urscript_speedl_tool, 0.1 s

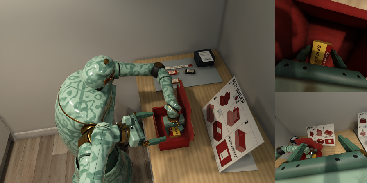R 7 780 577, 89 29 36, 35 8 -93, 110. L 115 1199 849, 7 100 1, -99 7 -13, 70. Base. Camera 1225, -6 71 70, 100 8 0

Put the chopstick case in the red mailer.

speedl(in_tool([0.000, 0.000, 0.000, 0.00, 0.00, 0.00]), a=5) # right
rq_move(0) # right
speedl(in_tool([-0.028, 0.011, -0.196, 0.00, 0.00, 0.00]), a=5) # left
rq_move(93) # left
set_base([0.000, 0.000, 0.00])
